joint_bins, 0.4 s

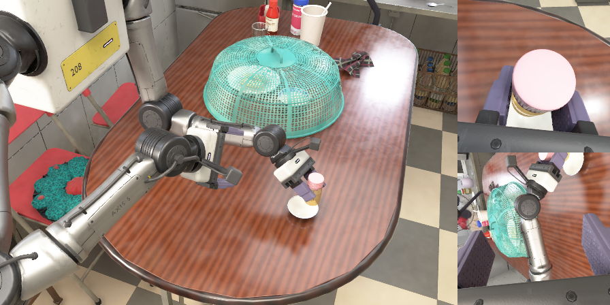R joints 46 51 -59 132 54 -47 84, 444 -94 328, 43 72 -55, 4 -63 -78, 94. L joints 11 -10 -1 86 11 -43 156, 606 109 90, 80 -26 -54, -31 -95 1, 41. Torso joints 419. Base. Camera 668 -702 925, -26 70 -67, 94 35 1

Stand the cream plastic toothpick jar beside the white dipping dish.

127 128 128 128 127 128 128 255 178 123 142 43 104 168 147 86 128 128 128 128
